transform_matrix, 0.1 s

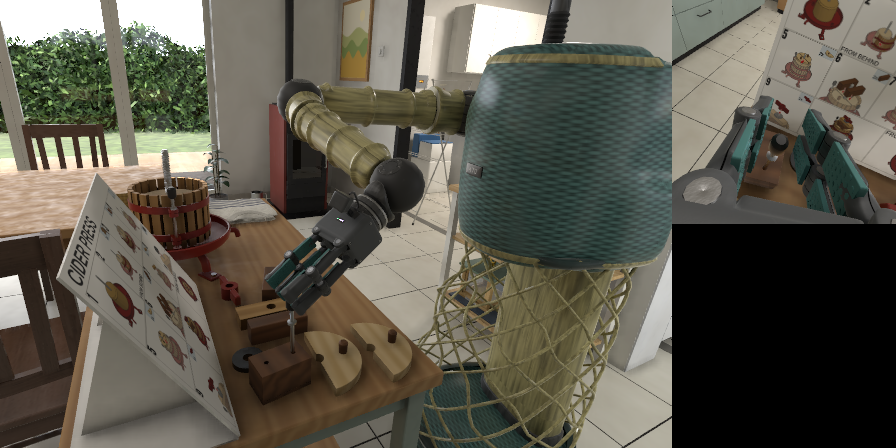R 702 318 961, 78 29 -55, 35 -94 0, 34. Camera 784 795 1239, -27 -90 -35, -96 27 4
matrix: 0.517 0.351 0.781 0.702 0.193 -0.936 0.293 0.318 0.834 -0.001 -0.552 0.961; gripper: 0.034

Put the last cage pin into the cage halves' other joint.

matrix: 0.510 0.351 0.786 0.701 0.186 -0.936 0.298 0.318 0.840 -0.006 -0.542 0.961; gripper: 0.000
